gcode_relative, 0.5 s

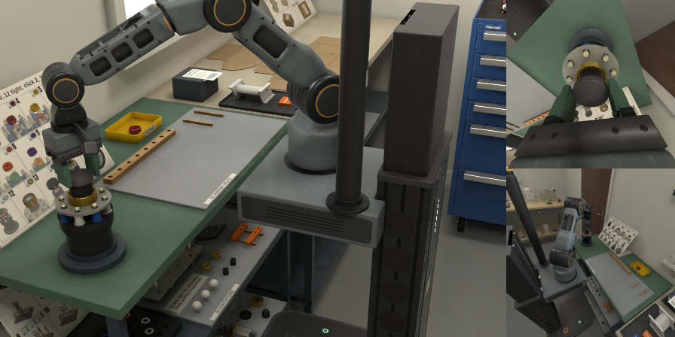R 429 393 1018, 0 0 -100, 38 92 0, 53. Base. Camera -353 1289 1626, 36 -80 -47, -92 -40 -3

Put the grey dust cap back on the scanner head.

G91 G1 X0.0 Y-0.7 Z-6.3 A0.0 B0.0 C0.0 S39.0
